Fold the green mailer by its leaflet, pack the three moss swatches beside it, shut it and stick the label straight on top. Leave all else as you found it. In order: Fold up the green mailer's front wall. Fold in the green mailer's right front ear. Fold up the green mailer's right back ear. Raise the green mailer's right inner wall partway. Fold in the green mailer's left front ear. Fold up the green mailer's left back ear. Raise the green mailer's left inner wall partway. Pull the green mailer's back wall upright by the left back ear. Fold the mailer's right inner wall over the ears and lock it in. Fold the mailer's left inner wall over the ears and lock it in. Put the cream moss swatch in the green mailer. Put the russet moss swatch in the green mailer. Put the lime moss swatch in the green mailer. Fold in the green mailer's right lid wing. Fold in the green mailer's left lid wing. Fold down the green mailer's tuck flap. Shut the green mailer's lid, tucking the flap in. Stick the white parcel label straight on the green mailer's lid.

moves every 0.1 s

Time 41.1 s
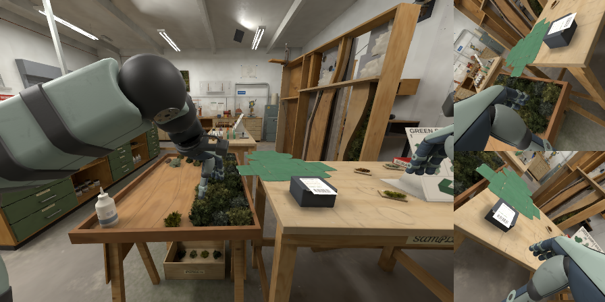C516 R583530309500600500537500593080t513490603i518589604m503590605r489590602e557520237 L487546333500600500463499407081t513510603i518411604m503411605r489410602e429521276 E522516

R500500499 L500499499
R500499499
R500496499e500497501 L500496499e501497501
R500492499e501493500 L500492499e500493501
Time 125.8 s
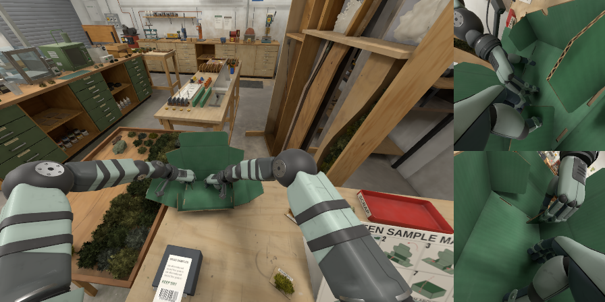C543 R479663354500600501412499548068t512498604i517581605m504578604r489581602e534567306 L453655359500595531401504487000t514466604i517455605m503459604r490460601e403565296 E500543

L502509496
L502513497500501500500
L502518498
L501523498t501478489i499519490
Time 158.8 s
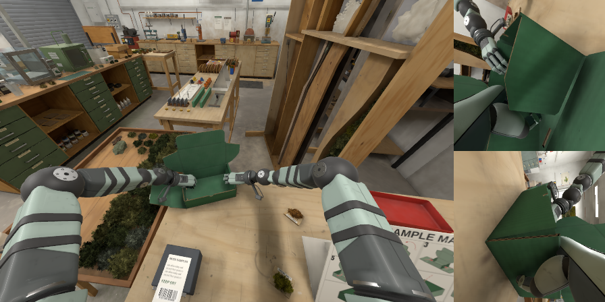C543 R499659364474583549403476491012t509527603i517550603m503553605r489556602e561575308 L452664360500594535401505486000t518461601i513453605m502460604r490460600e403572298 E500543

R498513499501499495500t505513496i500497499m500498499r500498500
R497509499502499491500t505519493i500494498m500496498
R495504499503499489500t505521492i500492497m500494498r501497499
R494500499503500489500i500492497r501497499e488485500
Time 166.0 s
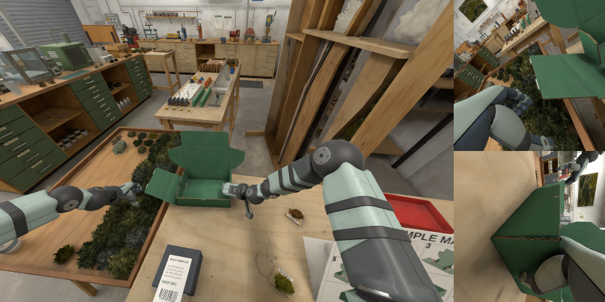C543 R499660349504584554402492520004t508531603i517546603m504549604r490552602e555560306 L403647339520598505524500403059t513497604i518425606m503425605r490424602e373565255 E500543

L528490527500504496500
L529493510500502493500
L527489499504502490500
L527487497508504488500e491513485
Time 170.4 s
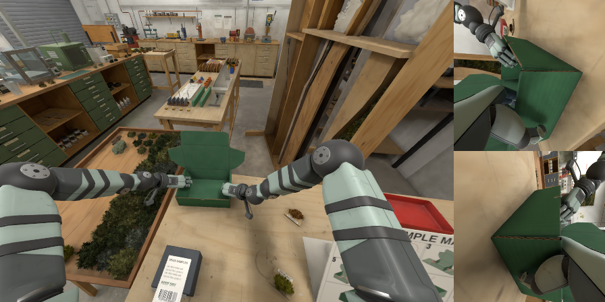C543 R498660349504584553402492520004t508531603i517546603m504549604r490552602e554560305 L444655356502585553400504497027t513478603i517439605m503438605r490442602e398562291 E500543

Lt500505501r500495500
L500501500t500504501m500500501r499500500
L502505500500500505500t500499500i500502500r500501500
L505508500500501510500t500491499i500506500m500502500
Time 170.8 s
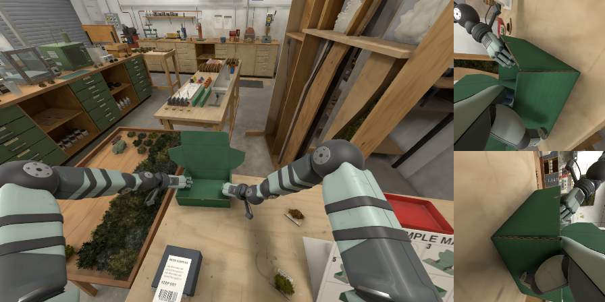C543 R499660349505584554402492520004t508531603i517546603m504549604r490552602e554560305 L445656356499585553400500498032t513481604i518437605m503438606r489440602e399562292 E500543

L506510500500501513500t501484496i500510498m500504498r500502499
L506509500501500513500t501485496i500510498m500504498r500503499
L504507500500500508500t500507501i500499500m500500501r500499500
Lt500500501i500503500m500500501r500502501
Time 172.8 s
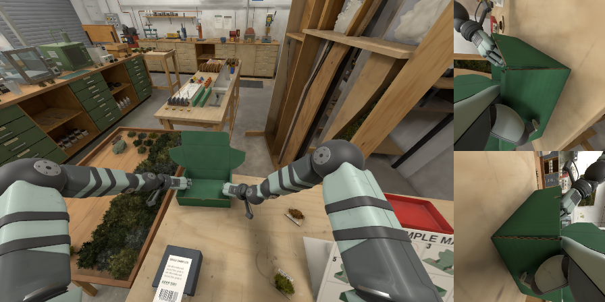C543 R499660349505584554402493521004t508531603i517546603m504549604r490552602e555560306 L444659356496584554400496497004t512466600i518450603m504448603r489445602e402562294 E500543

hold
L507502499499501499500t506473485
Lr501505498
Li498514494r501505498
L507502499499501501500t503485493i499507497m500503499r500502499
L507502499500501503500t500499500i501500500m500499500r499499501
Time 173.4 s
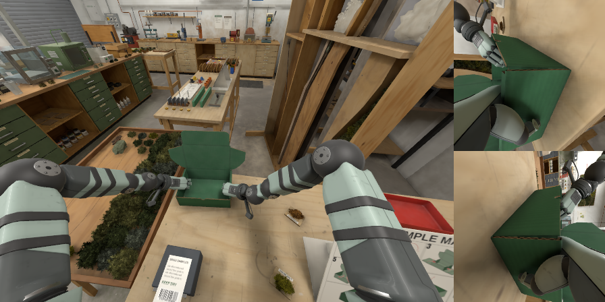C543 R499660349505584554402493521004t508531603i517546603m504549604r490552602e555560306 L445659356496584553400496498005t511467601i517451603m504449603r490448602e402562294 E500543

L508502499500501504500t501500500i501499500
L508502499500501505500t501499499r500498500
L506502500500500505500t501498499i500498500m500498500r500498500
L507501500500500505500m500498500r500497500
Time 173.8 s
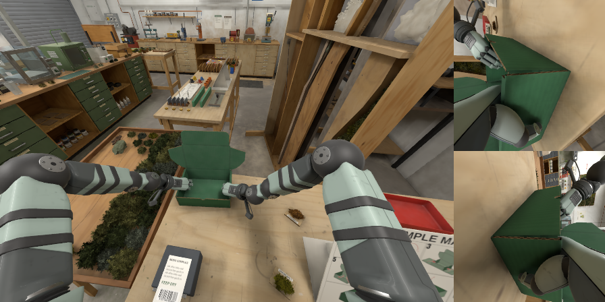C543 R499660349505584553402492521004t508531603i517546603m504549604r490552602e555560306 L445659356490584554401489498011t510472602i518450603m504448603r489447602e405560295 E500543

L507501500500500504500t502505502i499498502m500500502r500505500
hold
Lt502504502i499501501
Li500504500m500504500r500506500
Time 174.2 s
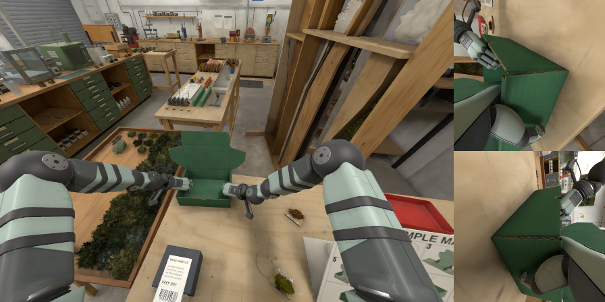C543 R499660349505584554402493521004t508531603i517546603m504549604r490551602e555560306 L445660356488584554401486499017t512478604i517448605m504448605r489451602e406559296 E500543

Li500505500m500504500r500506500
Li500504500m500504500r500500499
Li500505500m500504500
Li500501500m500505500r501499499
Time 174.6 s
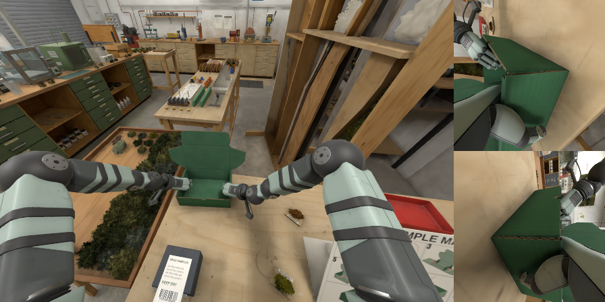C543 R499660349505584554402493521004t508531603i517546603m504549604r490551602e555560306 L445659356488584554401487500015t512479604i518452606m503452605r489452602e406559296 E500543

Lt501490498i500505498m500501499r501501500
Lt503475492i499513494m500505497r501502499
Lt505464483i499520489m501509494r500504498
Lt505469484i498522488m501512493r500506498
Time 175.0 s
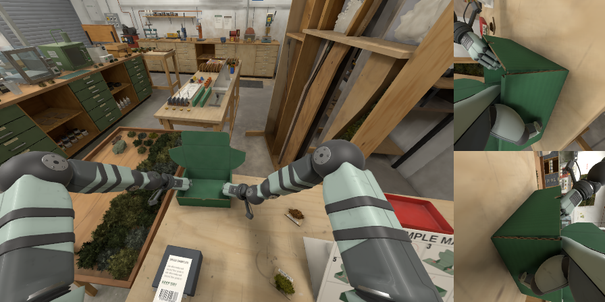C543 R499660349505584554402493521004t508531603i517546603m504549604r490551602e555560306 L445660356489584554401487500005t512470602i517453605m504453605r490453601e406559295 E500543

Li499522488
Lt504472485r501505498
L506500500r501506498
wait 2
L505500500
L505500500500498500500
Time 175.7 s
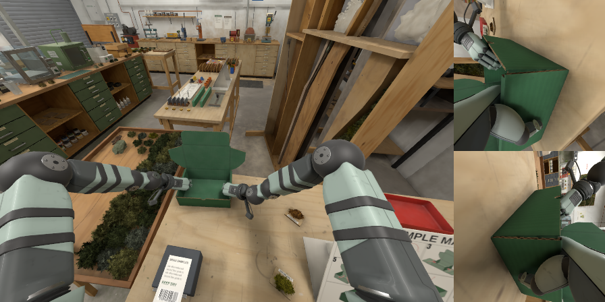C543 R499660349505584554402493521004t508531603i517546603m504549604r490551602e555560305 L445659356489584554401487500004t512470603i518454605m505453604r490454602e406559295 E500543

L504500500500498497500
L503500500500498495500e491509497
L502500500500498493500
L501499500500499494500
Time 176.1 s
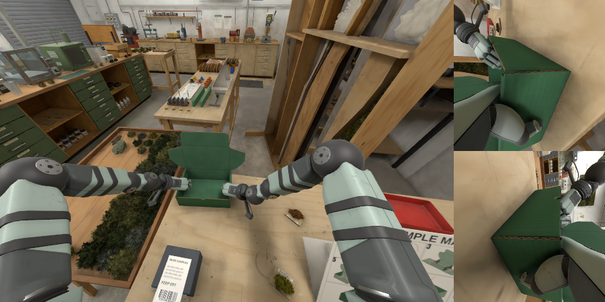C543 R499660349505584553402492520004t508531603i517546603m504549604r490551602e555560305 L445660356495585553400495499004t512471603i517455604m505454604r490454602e402562294 E500543

L502499500500499497500
Lt505470484i499519489r501507497
hold
hold
L502502500t505473487i499517491m499509496
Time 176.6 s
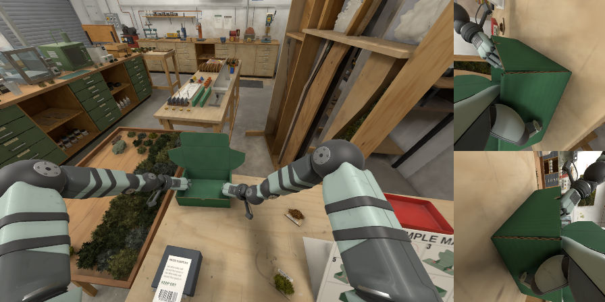C543 R499660349505584554402492520004t508531603i517546603m504549604r490551602e555560305 L445660355497585553400497498004t512471603i517455604m505454604r490454602e401563293 E500543

L502505500500500499500t504475488i499516492m499508496
L501507500t504476489i499515492r501506497
L501510500t504477490i499514493m499507496
L500512500499500499500i498513494m500506497
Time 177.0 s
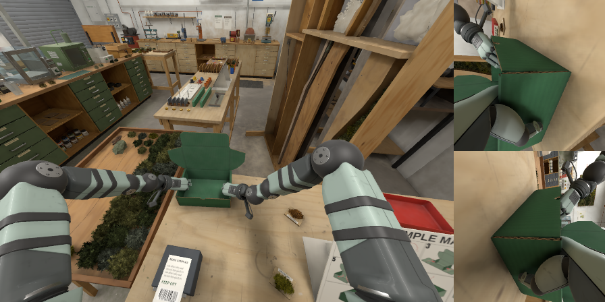C543 R499660349505584554402492520004t508531603i517546603m504549604r490552602e554560306 L445660356498584554400498499004t511472603i517456604m504455604r490455601e401564294 E500543

L500513500t505477491m500505497r500504498
R500508499 L500509501499499499500t505476490i502511495m501504498r500502500
R498504500e501505501 L500505501
R497501501 L500501501
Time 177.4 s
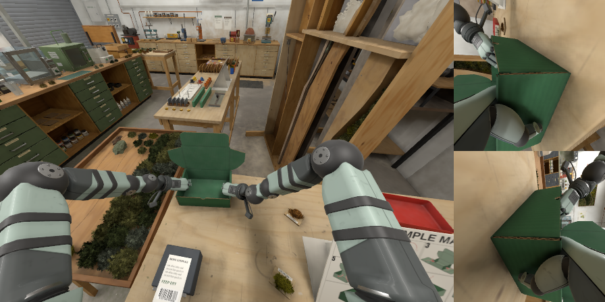C543 R498660349505584553402493520004t509531603i517546603m504549604r490551602e554560306 L445660356498584554400499498004t510473603i516457604m504455603r490454602e400564294 E500543

R497498501500499500500 L500498499m500504498
R499498499500497500500 L503498493500498500500t505477490r500503499
R503498496501495500500 L506498486500495500500r500504498
R506498494501494501500 L510498481500494499500
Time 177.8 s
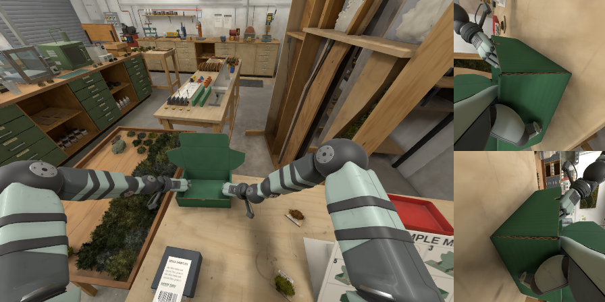C543 R499659347504585553402494517004t509531603i517546603m504549604r490551602e556559303 L446660352496585553400499495004t511473603i516456604m504455604r489454602e400562291 E500543

R507498493501494501500 L511498481500494499500
R504499495 L508498487
R501499498
L503499499
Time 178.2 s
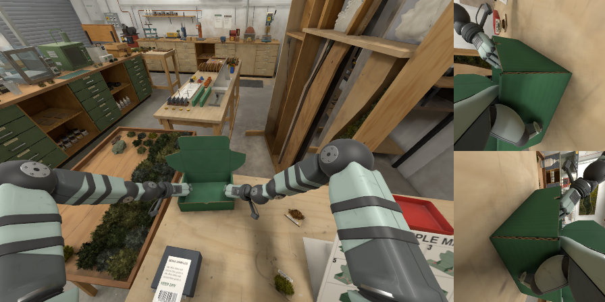C543 R501659346501584554401493512004t509531603i517546603m504549604r490551602e558559304 L447660348494585553401499490005t511473603i517456604m504455604r489454602e398561290 E500543

hold
Rt504518493i500493497m500496498r500498499
R498498499t501506498i500498499m500499499r500499500
Rt500499500i500501500m500501500r500501500
R498498500500499500500
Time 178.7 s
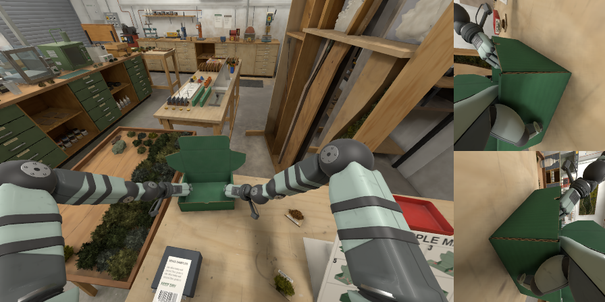C543 R501659346501584554401494512008t509528603i517547603m504549604r490552602e558559304 L448660348494585553401499490004t511473603i517456604m504455604r489454602e399561290 E500543

R498497500i500501500m500501500r500502500 Lt503482494i500509496m500503498r501503499
R498497500500500500500t501501499i500501500m500502500 Lt501494499i500503499m500501500r500501500
Rt501500499i500504500m500504500r500503500 L502498499t500501500i500499500m500499500r500499500
R498498500t502495500i500508501m500507501r500506500 L501498500500500500500
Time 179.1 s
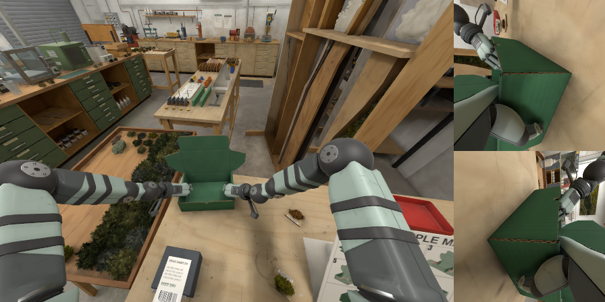C543 R500659346501584553401494512013t509525603i517549603m504552604r490554602e557558304 L448660348494585552401499490008t511475604i517455604m504454604r489454602e399561290 E500543

R499494500500499500500t503497500i500506501m500503500r500503500 L501497500i500499500m500499500r500499500
R502479497498496499500t504494501i500508502m500505501r500505500 Lt500500499i500499500m500498500r500498500
R505462494495493498500t504496501r500502500 L501498499t500502500i500497500m500497500r500497500
R507455491492498500500t502493501i501507501m500506501r500505500 L500498498t501506500i500490500m500491500r500491500
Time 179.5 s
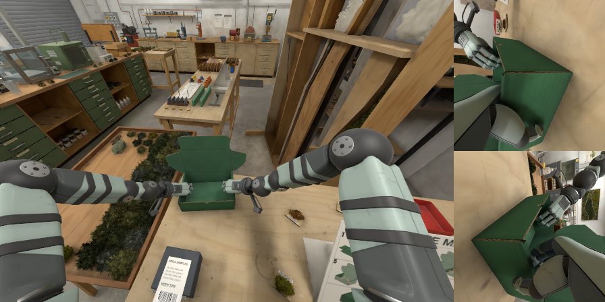C543 R501648345499587550400496506026t513519604i517558605m504558605r490560602e559550301 L448659348494585552401499490012t511476603i517453604m504451604r489451602e399560290 E500543

R508457490489506503500t500493500i501509500m500508500r500507500 L500495497t501503501i500493501m500495501r500494500
R510463491488511505500t499491500i500511500m500510500r500510500 L500480490498500497500t501504501i501492501m500493501r500492500
R515470493487513505500t499490500i500512500m500511500r500511500 L500465482496499494500t501502501
R522481494486519503500t500489500i500511500m500511500r500511500 L499457481493495493500t501505500i501493500m500493500r500493500
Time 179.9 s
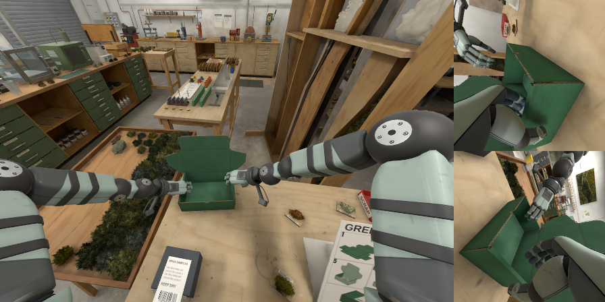C543 R506634341500594533403492523049t512509604i518571606m504570605r490571602e564537293 L448649343498587549401504488025t512481604i517443605m504443605r489442602e396555285 E500543

R528491495484525500500t500489500i500511500m500511500r500511500 L499458483490491494500t501507500i500491500m500491500r500492500e488474474
R534500497483528499500t500489500i500511500m500511500r500511500 L501461488489490494500t500510500i500489500m500489500r500490500e493477478
R538505499483530498500t500489500i500508500m500511500r500511500 L506467492489492495500t500511500i500489500m500489500r500489500e501479486
R541508500483530498500t500489499i500508499m500511500 L516474495490507501500t500512500i500489500m500489500r500489500e515479501
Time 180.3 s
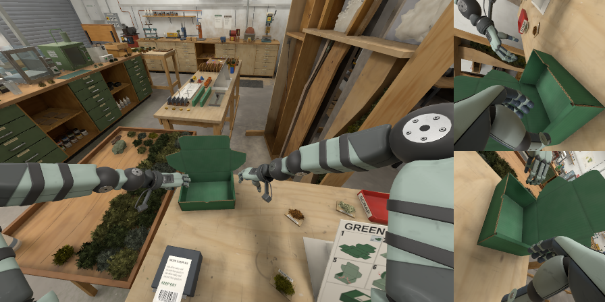C543 R521635340511599507421505561077t512494605i518585606m504584606r490585602e567532289 L449634339499594535403508476049t512492604i518430605m504431605r489430602e393544276 E500543

R541507500483530498500i500505499r500506500 L526480497492524508500t500512500i500489500m500489500r500489500e530479515
R540507499482529499500 L534486496493532511500t500512500i500489500m500489500r500489500
R539508498483529499500 L539491493493532510500t500511500i500489500m500489501r500489500
R536507497487526498500i500501500 L541495486494523506500t500509499i500490499m500489500r501492500
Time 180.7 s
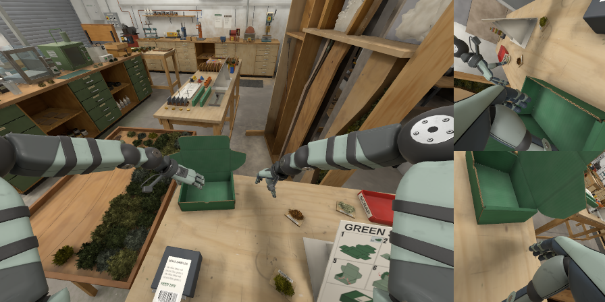C543 R537638339509597477453524585080t512490603i518589604m504590606r490590602e570533287 L462629336499597525402494519079t512507604i518415605m504416606r489416602e407536283 E500543

R534506496491523497500 L541498479495514503500i500494499m500492500r501494500
R532504495493522497500 L540500473496509501500i500497499r500495500
R532504495494522497500 L540502471496508500500
R535504495498526497500e511504498 L541503470496507500500
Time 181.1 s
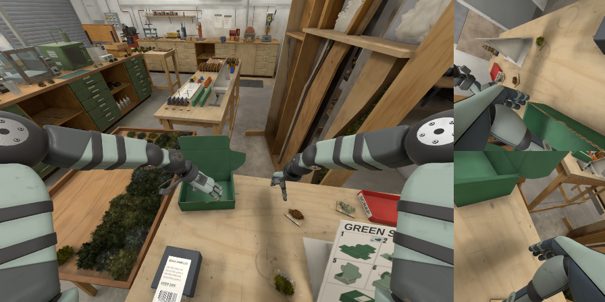C543 R551640337504594465483535592080t512489603i518588605m504590606r490590602e573533287 L479630325500598519406494533081t512510603i518411604m504411605r489410602e418534288 E500543

R538504496501531495500e511502497 L541504470496507500500
R541503495503534494500 L541504470496508501500
R541502495504534494500 L541503470496508501500
R541502494504534494500 L540503470495508500500
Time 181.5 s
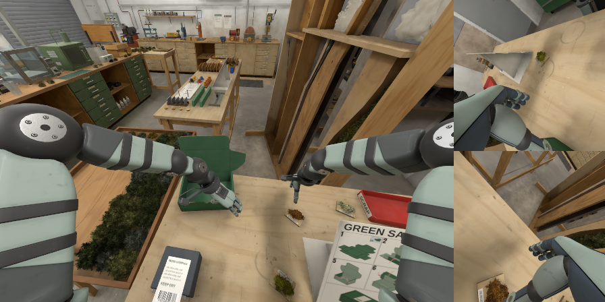C543 R568642336495595470532530590080t512489603i518588605m504590606r490590602e577534285 L496632312500599513410495544081t512510603i518411604m504410605r489410602e429534291 E500543

R541502494504534493500 L540504470495507500500e527508510
R540502495503535493500 L540504470496507500500e529509509
R540503495503535494500 L539506469496507500500e531509508
R541503494504534494500 L538508466497506500500e533510506
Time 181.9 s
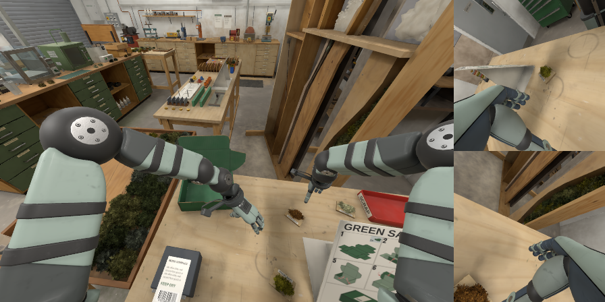C543 R585643334490597478574522564080t512489603i518588605m504590606r490590602e578536286 L513635299500600506415497553081t512510603i518411604m504410605r489410602e442537295 E500543

R541502494504534493500 L537511463498504500500e533511505
R540502494503534493500 L536513461498503500500
R540502495504535494500 L536514460498503500500
R540502494504535494500 L535514460498503500500
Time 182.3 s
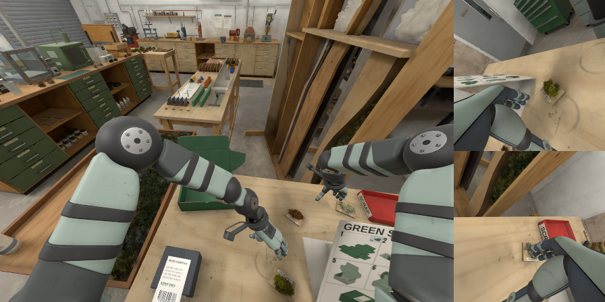C543 R602645333490599489597512520080t512489603i518588605m504590606r490590602e579541289 L528640283500600503418498557081t512510603i518411604m504410605r489410602e457541296 E500543

R540502494504534493500 L535515460498503500500
R539502494503534493500 L535515461498503500500e531527503
R539502494503534494500 L533514463498503500500e524534506
R539502495504534494500 L520508476e513525505
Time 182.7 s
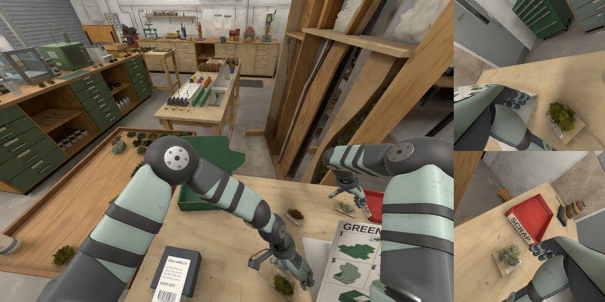C543 R619646331495600497596504471080t512489603i518588605m504590606r490590602e580550293 L542646267499600500421500561081t512510603i518411604m504410605r489410602e470551296 E500543

R536502495504532494500 Le504510502
R522500496502520496500
R506499498501507498500
R499498499
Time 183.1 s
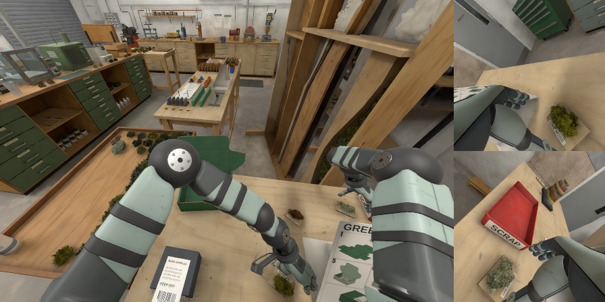C543 R628647330500600501586501448080t512489603i518588605m504590606r490590602e581558296 L543646266500600500420500561081t512510603i518411604m504410605r489410602e471553296 E500543

hold
hold
hold
R499499498 L499500499
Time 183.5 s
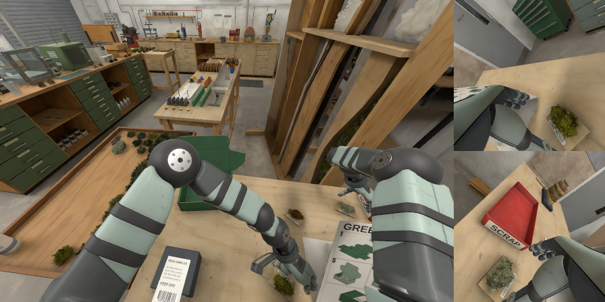C543 R628647331500600501586501449080t512489603i518588605m504590606r490590602e581558296 L543646266500600500420500561081t512510603i518411604m504410605r489410602e471553297 E500543

L498500498
R499498498
hold
hold
hold
